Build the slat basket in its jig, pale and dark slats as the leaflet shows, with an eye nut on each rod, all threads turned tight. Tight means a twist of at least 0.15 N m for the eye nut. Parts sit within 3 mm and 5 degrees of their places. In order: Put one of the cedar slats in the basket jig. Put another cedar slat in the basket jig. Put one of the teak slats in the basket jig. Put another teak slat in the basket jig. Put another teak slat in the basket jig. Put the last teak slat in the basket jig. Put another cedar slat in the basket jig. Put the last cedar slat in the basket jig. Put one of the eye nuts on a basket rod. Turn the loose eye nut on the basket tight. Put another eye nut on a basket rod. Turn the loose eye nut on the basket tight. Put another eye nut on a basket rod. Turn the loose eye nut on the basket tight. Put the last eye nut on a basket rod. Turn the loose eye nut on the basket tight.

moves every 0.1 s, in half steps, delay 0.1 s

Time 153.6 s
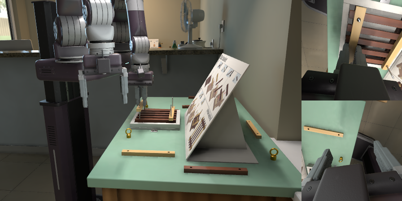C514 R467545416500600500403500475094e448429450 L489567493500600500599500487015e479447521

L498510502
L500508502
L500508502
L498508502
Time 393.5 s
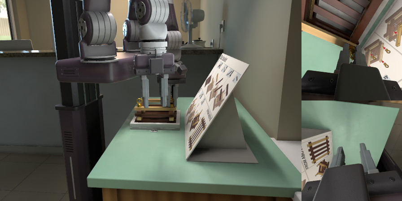C514 R500545409500600500401500485035e477429440 L517563475500600499599500516014e504446508

L498498502500586500500
L498498502500604500500
L498498502500608500500
L498498502500608500500
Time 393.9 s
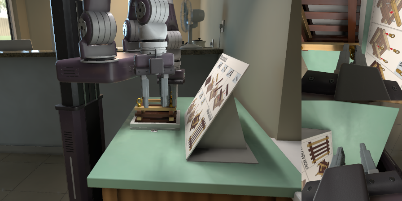C514 R500545409500600500401500485035e477429440 L517563475500600500588500453014e504446508

L498498502500608500500
L498498502500608500500
L498498502500608500500
L498498502500606500500
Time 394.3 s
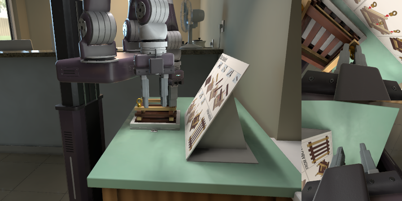C514 R500545409500600500401500485035e477429440 L517563475500600499524499403014e504446508

L498498502500608500500
L498498502500608500500
L498498502500608500500
L498498502500608500500
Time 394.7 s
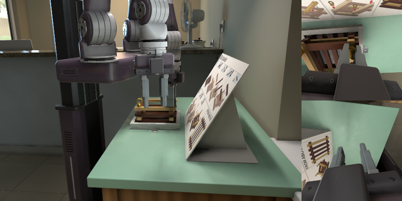C514 R500545409500600500401500485035e477429440 L517563475500600499444499417014e504446508

L498498502500608500500
L498498502500608500500
L499498504500608500500
L499498504500608500500
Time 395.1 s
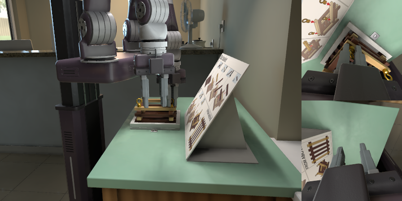C514 R500545409500600500401500485035e477429440 L517563475500600499401500485014e504445508

L498498502500608500500
L498498502500608500500
L498498502500608500500
L498498502500608500500
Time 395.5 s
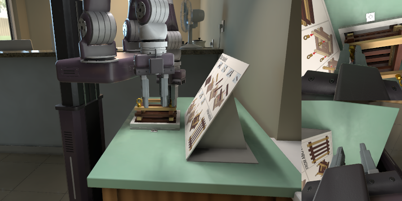C514 R500545409500600500401500485035e477429440 L517563475500600499423500563014e504446508

L498498502500608500500
L498498502500608500500
L500498502500608500500
L500498502500608500500
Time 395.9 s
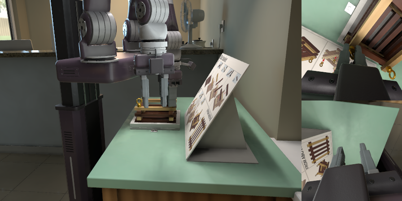C514 R500545409500600500401500485035e477429440 L517563475500600499495501600014e504446508

L498496502500608500500
L498496502500608500500
L498498502500600500500
L498498502500560500500
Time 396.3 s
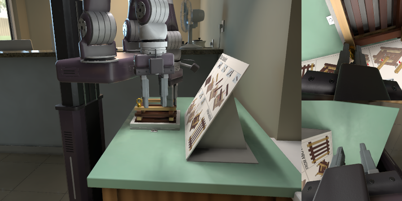C514 R500545409500600500401500485035e477429440 L517563475500600499570500571014e504446508

L498498502500520500500
hold
hold
L498496502500500500514
